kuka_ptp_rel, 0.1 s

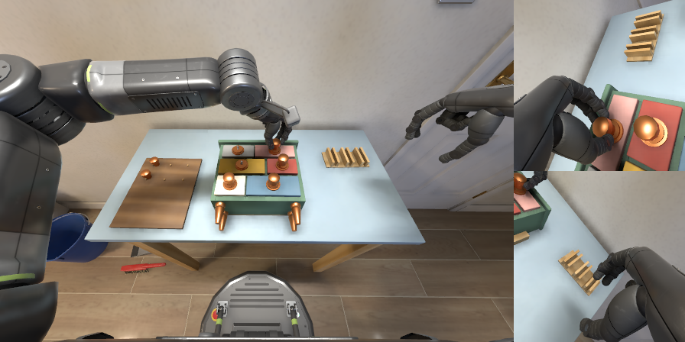R joints 147 88 -107 123 99 -81 19, 380 -345 229, 0 0 -100, 94 33 0, 55, tips 15 12 125, 24 81 125, 6 82 125, -10 40 66, -22 39 59. L joints 110 22 -93 102 78 -60 42, 485 -53 136, 0 1 -100, -71 70 1, 20, tips 15 -29 124, 24 -64 125, 6 -65 125, -10 -42 57, -21 -41 52. Torso joints 212. Base. Head 0 46. Camera 132 -2 469, 60 0 -80, 0 -100 0

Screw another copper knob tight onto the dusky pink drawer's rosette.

R: GRIP(54.7)
L: PTP_REL {A1 -2.18, A2 -0.03, A3 2.24, A4 -3.29, A5 6.63, A6 -0.23, A7 -14.61}
L: GRIP(5.4)
